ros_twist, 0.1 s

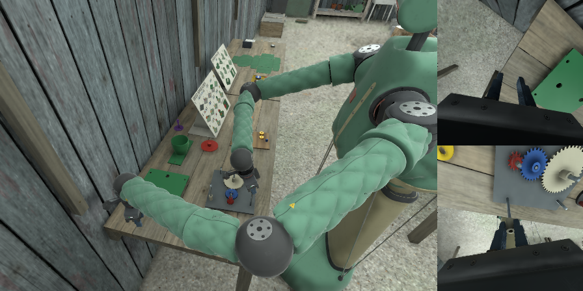R 483 229 133, -29 -15 -95, 47 -88 0, 16. L 891 480 121, 0 0 -100, 33 -94 0, 30. Base. Camera 484 890 944, 17 -73 -66, -97 -24 2

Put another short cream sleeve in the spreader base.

right_twist: {linear: {x: 0.002, y: 0.001, z: -0.029}, angular: {x: 0.00, y: 0.00, z: 0.00}}
right_gripper: {position: 0.000}
left_twist: {linear: {x: 0.000, y: 0.000, z: 0.000}, angular: {x: 0.00, y: 0.00, z: 0.00}}
left_gripper: {position: 0.030}
cmd_vel: {linear: {x: 0.000, y: 0.000}, angular: {z: 0.00}}
